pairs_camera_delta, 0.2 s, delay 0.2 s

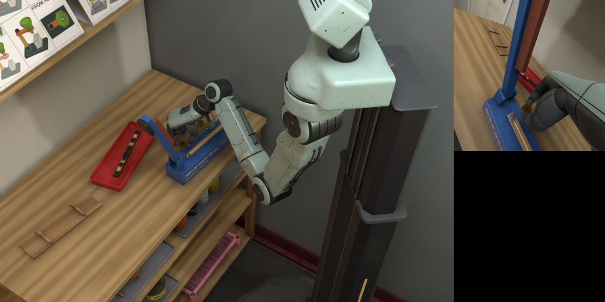R -152 -29 1974, -1 68 73, -99 -9 8, 10, tips 20 35 148, 21 75 151, 8 53 77, -13 51 69. Base. Camera 1531, 0 -69 -73

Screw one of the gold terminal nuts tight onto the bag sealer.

position x=+15 y=+20 z=-5 rotation rx=-0.5 ry=+0.2 rz=-0.3 grip=-10 thumb thumb_x=+1 thumb_y=+5 thumb_z=-1 index index_x=+1 index_y=-5 index_z=-2 middle middle_x=+0 middle_y=+0 middle_z=+1 ring ring_x=+0 ring_y=+0 ring_z=+1
